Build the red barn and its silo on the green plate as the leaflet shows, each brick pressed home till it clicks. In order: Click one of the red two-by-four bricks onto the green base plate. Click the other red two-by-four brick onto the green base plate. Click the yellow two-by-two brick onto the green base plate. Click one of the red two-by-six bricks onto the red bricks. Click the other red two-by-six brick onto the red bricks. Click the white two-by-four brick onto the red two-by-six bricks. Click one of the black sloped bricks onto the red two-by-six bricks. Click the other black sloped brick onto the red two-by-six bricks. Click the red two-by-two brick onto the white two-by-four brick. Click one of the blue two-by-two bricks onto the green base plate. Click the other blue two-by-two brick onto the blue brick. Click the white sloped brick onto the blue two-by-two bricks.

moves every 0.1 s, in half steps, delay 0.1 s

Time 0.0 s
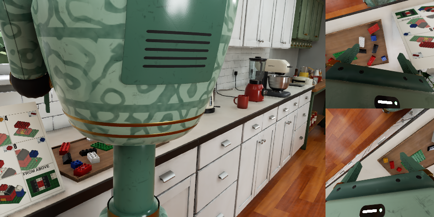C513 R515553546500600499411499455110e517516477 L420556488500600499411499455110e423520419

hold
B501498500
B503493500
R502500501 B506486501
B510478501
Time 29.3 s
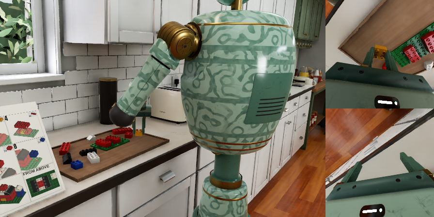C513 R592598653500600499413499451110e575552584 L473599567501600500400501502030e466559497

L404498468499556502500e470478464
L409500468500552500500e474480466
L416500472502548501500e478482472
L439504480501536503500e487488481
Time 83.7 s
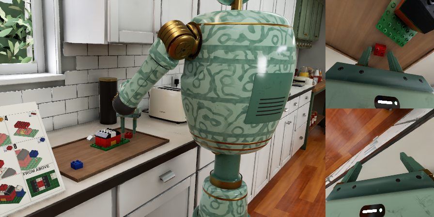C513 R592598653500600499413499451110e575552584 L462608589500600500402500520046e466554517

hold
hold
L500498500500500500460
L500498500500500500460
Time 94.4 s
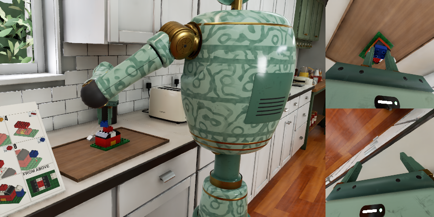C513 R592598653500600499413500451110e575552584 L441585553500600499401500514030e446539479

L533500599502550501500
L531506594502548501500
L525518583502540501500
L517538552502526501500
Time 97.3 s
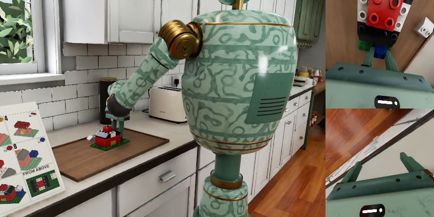C513 R593598652499600500413499451110e575552584 L450607579499600500417499556031e462554508

L499532497
L499520497
L500510496498500499500
L499508497
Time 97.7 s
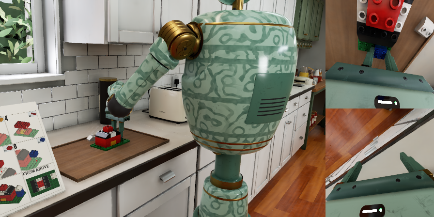C513 R593598652499600499413499451110e575552584 L450608579499600500417499556030e462554508

hold
hold
hold
L499500497
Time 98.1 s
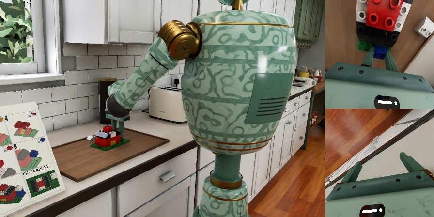C513 R593598653500600499413499451110e575552584 L450608579500600500417499556030e462554508

L499492497
L501490498
hold
hold
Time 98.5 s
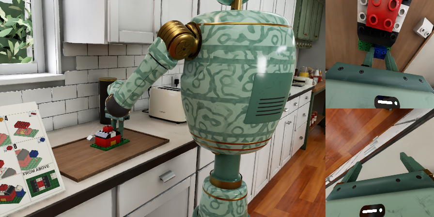C513 R592598653500600499413499451110e575552584 L450607579500600500417500556030e461554507

L500500500
hold
hold
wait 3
L500502500
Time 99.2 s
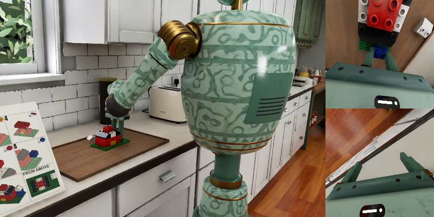C513 R592598653500600499413499451110e575552584 L450607579500600500417500556030e461553508

L500506500
L500506500
L500506500
L500510500
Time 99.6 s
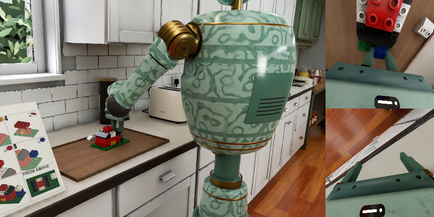C513 R592598653500600499413499451110e575552584 L450608579500600500417500556030e461554508

L500514500
L500522500
L500524500
L501526498
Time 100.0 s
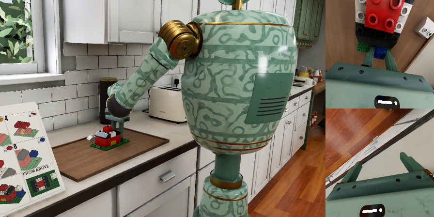C513 R593598652499600500413499451110e575552584 L450609579500600501417499556030e462554508

L501524498
L501514498
L501504498
L501502498
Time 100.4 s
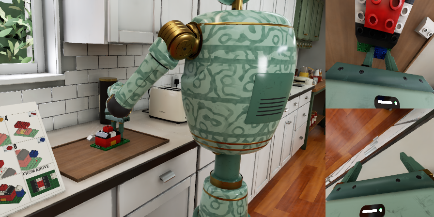C513 R593598653500600499413499451110e575552584 L450609579500600501417499556030e462554508

hold
hold
L501502498498500499513
hold
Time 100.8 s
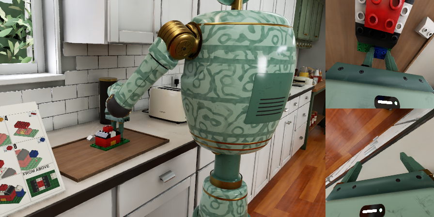C513 R593598653500600499413499451110e575552584 L450609579500600501417499556033e462554508

hold
hold
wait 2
L500480500
L500458500
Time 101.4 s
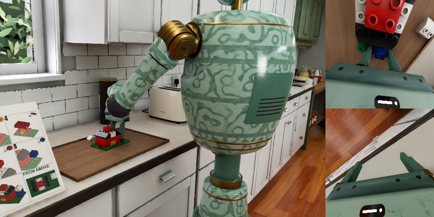C513 R592598653500600499413499451110e575552584 L450609579500600500417500556043e462554508

L501438498e488490501
L500426496
L490424489
L474430475
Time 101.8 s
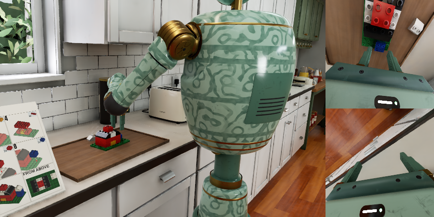C513 R592598653500600499413499451110e575552584 L450596579500600500417500556043e459551508

L450456450498498499500
L430484432e474484443
L422496426500496500500e481488436
L422500426500496500500e483486437
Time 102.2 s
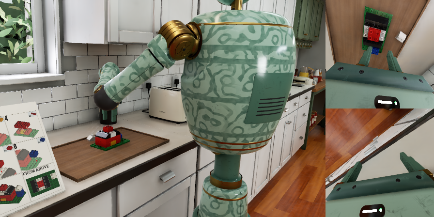C513 R592598653500600499413499451110e575552584 L439586569500600500417500555043e451546499

L423502424e485484442
L423504424498498499500e490486447
L422510426500496500500
L424520427
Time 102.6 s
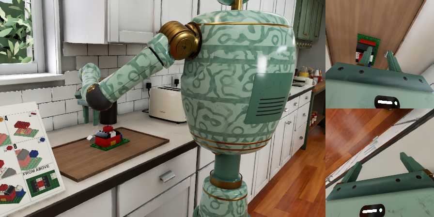C513 R593598653500600499413499451110e575552584 L422587553500600500415500553043e448543486

L426526428499496502500
L425528429
L425530429499498502500e502498486
L425532429499496502503e503500493
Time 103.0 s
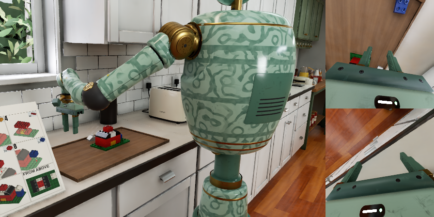C513 R592598653500600499413499451110e575552584 L405592537500600500414500551043e447540478

L429532431
L433528435499498502500
L448520451
L468514469501498503500
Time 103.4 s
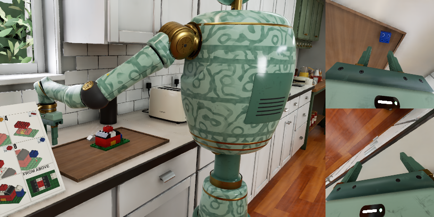C513 R592598653500600499413499451110e575552584 L389599521501600500413501550046e447539478

L485506484
L495500496
hold
hold
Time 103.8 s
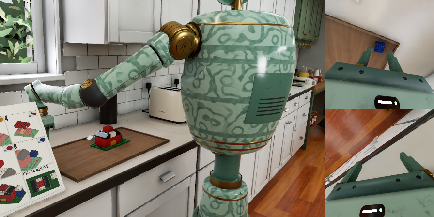C513 R592598653500600499413499451110e575552584 L384601517500600500413500549046e446538479

hold
hold
L502518501500496500500
L504536500500490500500
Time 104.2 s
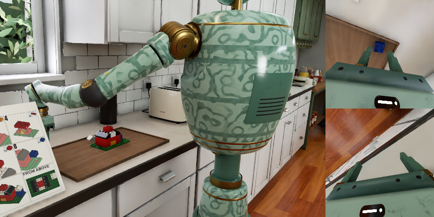C513 R592598653500600499413499451110e575552584 L384602517500600500413500548046e446538479

L504540502
L502534501
L501520498
hold
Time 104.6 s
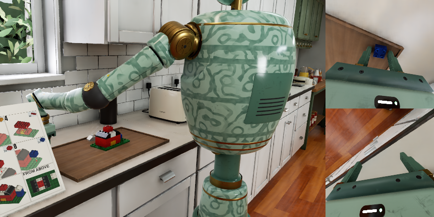C513 R592598653500600499413499451110e575552584 L385610517500600500411500545046e447540482

hold
L500498500500500500460
L500498500500500500460
L500498500500500500466
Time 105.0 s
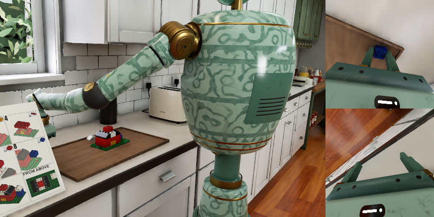C513 R592598653500600499413499451110e575552584 L385610517500600500411500545031e447541482

hold
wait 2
L500480500
L504460502
L519450516
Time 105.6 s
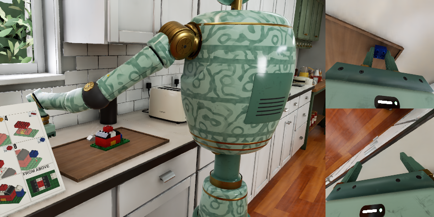C513 R592598653500600499413499451110e575552584 L385608517500600500411500545030e447540482

L537446533500502500500
L554454550499504497500
L567464560499504497500
L572468567501504498500
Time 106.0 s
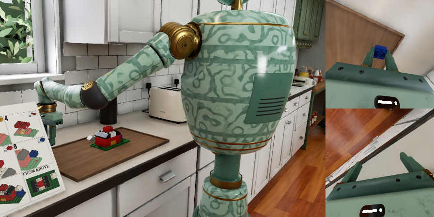C513 R592598653500600499413499451110e575552584 L392597524499600500411499546030e447540477

L572468567501504498500e505510513
L572468567499504497500
L571468569501504498500
L573472570501504498500
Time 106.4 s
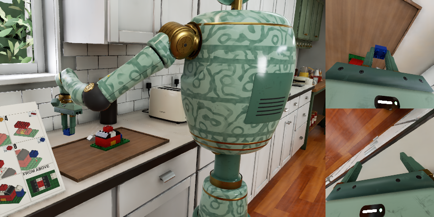C513 R592598653500600499413499451110e575552584 L407590538499600499413499549030e448541479

L574476568499504497500
L574482568501506498500e503510546
L575490571501506498500e509516551
L573496570501504498500e511514556
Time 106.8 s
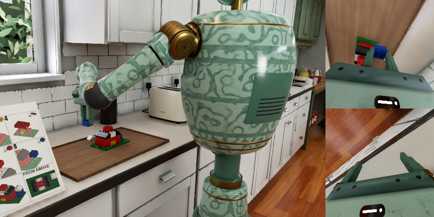C513 R592598653500600499413499451110e575552584 L424585554499600500414500552030e448542487

L573498570500504500500e512514559
L573498570500504500500e516512560
L571502566500504500500e520512560
L560516557501504498500e527518550
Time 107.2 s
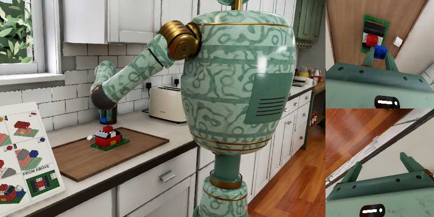C513 R592598653500600499413499451110e575552584 L440585569499600499416500554030e451545500

L546534544
L525548523
L508556506502500501500
L501550498
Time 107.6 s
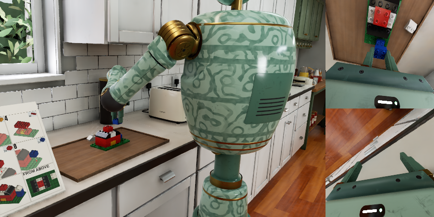C513 R593598653500600499413499451110e575552584 L450592579500600499417501556030e457549509

L499538497
L498520499
hold
hold
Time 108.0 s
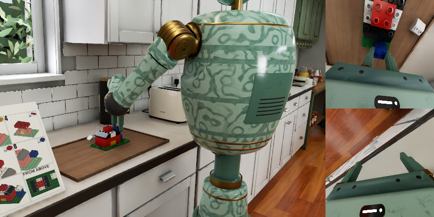C513 R592598653500600499413499451110e575552584 L450600579500600500417500556030e460552508

hold
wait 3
L500504500
L499508502
L499508502
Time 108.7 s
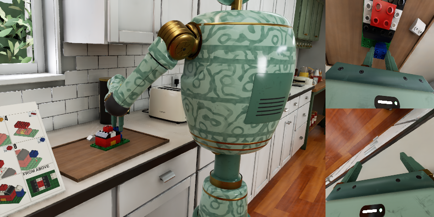C513 R592598653500600499413499451110e575552584 L450601579500600500417500556030e460553508

L500506500
L501506498
L501508498
L500510500
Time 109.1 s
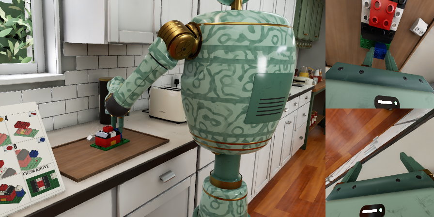C513 R592598653500600499413499451110e575552584 L450602579500600500417500556030e461553508

L500514500
L500522500
L500526500500502500500
hold
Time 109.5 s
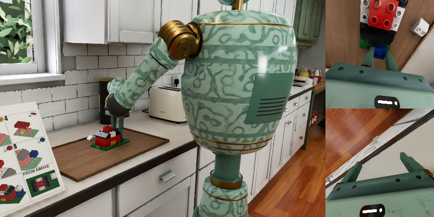C513 R593598652499600500413499451110e575552584 L450604579500600500417500556030e461553508

hold
L500514500
L501504498
L501502498
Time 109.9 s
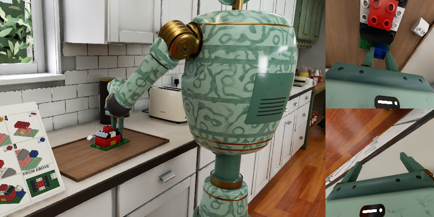C513 R593598652500600499413499451110e575552584 L450604579500600500417500556030e461553508

hold
hold
hold
L500502500500500500513
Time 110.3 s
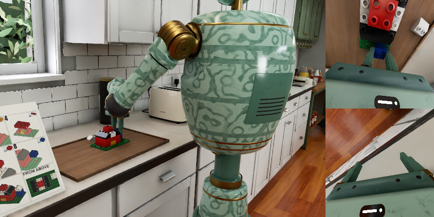C513 R593598653500600499413499451110e575552584 L450604579500600500418500557030e461553508

hold
hold
hold
hold
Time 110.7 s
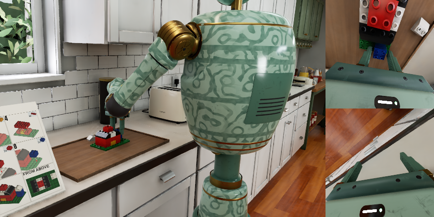C513 R592598653500600499413499451110e575552584 L450604579500600500418500557043e461553508

hold
L500480500
L500458500500496500500e494494504
L495448497500482500500
L486448496498462499500
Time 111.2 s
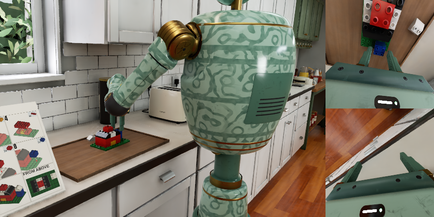C513 R592598653500600499413499451110e575552584 L449598579500600500416500554043e460553508

L478462496498442499500
L473482496500428500500
L471494495500422500500e496494500
L471496495500420500500e497496501
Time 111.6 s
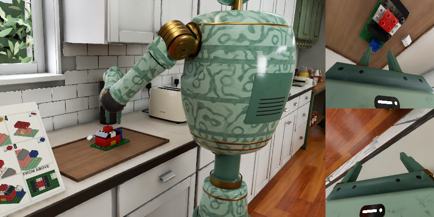C513 R592598653500600499413499451110e575552584 L444592578500600500400500510043e457549508

L471498495500420500500e496496500
L471500495500420500500e496496500
L471498495500420500500e496494500
L472498494500420500500e495494502
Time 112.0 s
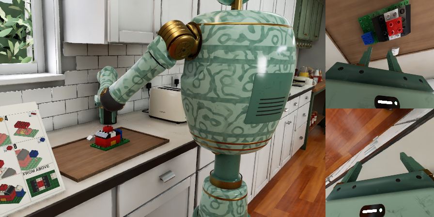C513 R592598653500600499413499451110e575552584 L438591578500600500413500450043e456548508

L472500494500420500500e496496503
L471500495500422500500
L471498495500420500500
L471498495500420500500
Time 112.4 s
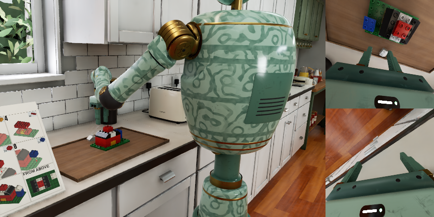C513 R592598653500600499413499451110e575552584 L431591576500600499459500409043e455547509

L471500495500422500500
L471500495502420501503
L473502496502420501500
L473508496500422500500e505502509
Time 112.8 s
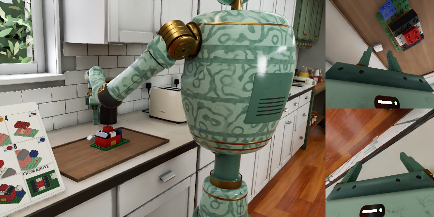C513 R592598653500600499413499451110e575552584 L425592575500600500519500402046e454545510

L475522497500432500500
L481534498500446500500
L488538497500470500500
L496536498501490503500
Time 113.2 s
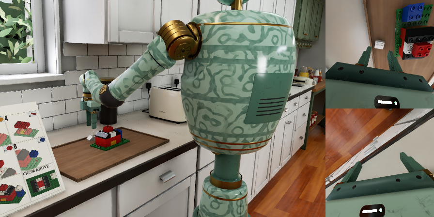C513 R592598653500600499413499451110e575552584 L420597575501600500562499421046e455546512

L501522498
hold
hold
hold
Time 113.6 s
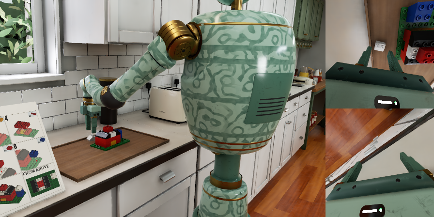C513 R592598653500600499413499451110e575552584 L420601575500600500563500422046e456547512

hold
L499516497
L499532497500502500500
L499536497
L500532500
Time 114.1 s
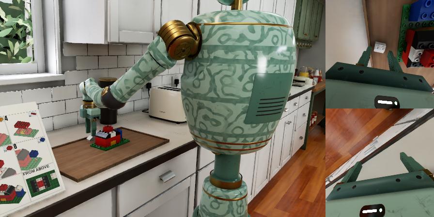C513 R592598653500600499413499451110e575552584 L420606574500600500562500422046e456547512

L500518500
hold
hold
L501500498500500500460
L501500498500500500460
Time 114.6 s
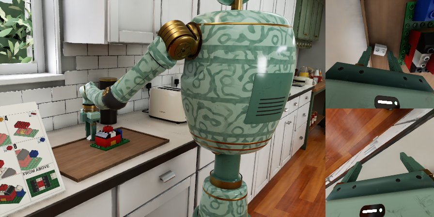C513 R592598653500600499413499451110e575552584 L419609574500600500562500422046e457548513

L500500500500500500463
hold
hold
hold
L503480499
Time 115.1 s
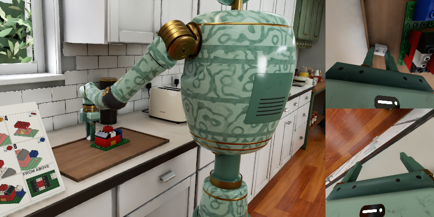C513 R592598653500600499413499451110e575552584 L419610574500600500562500422030e457548513

L503458499
L501436498
L503424499498504499500
L511432501498528499500
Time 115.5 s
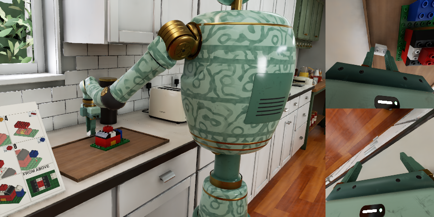C513 R592598653500600499413499451110e575552584 L420601574500600500562501422030e456547511

L521446503499552497500
L527468504499570497500
L529486505500580500500
L531494504500582500500
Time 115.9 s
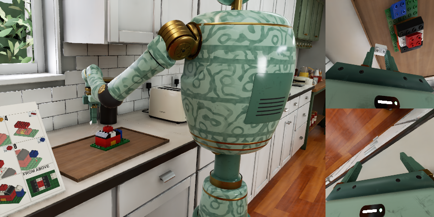C513 R592598653500600499413499451110e575552584 L423589575500600500531500405030e454545510

L531498504500582500500
L531500504500582500500
L531500504500582500500
L531500504498582499500e508508502
